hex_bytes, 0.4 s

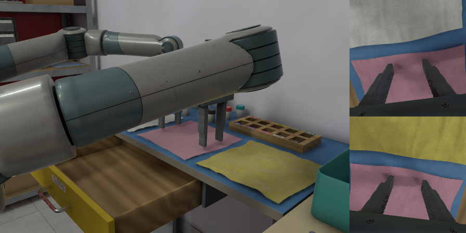R 114 347 868, 0 100 0, -77 0 -64, 59. L -13 348 1024, 0 100 0, 78 0 63, 62. Base. Camera 1155, 0 30 95, 100 -1 0

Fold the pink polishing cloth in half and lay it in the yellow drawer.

80080282880080080089F7FD808822800800800848800800800
